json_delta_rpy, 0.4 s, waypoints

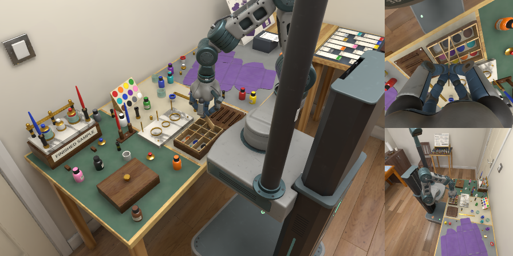R 318 9 889, 8 -2 -100, 91 42 6, 2, tips 0 -11 156, 11 0 156, 0 11 156, -11 0 156. Base. Camera -266 662 1595, 53 -53 -67, -73 -68 -3

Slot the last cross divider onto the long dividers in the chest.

{"arm": {"position": {"x": 13.0, "y": 65.1, "z": -23.9}, "rotation": {"roll": -1.0, "pitch": -0.9, "yaw": 23.4}, "grip": 0.00, "thumb": {"thumb_x": 0.0, "thumb_y": 20.0, "thumb_z": -13.0}, "index": {"index_x": -32.0, "index_y": -2.0, "index_z": -24.0}, "middle": {"middle_x": 0.0, "middle_y": -30.2, "middle_z": -22.9}, "ring": {"ring_x": 31.0, "ring_y": -2.0, "ring_z": -22.5}}}
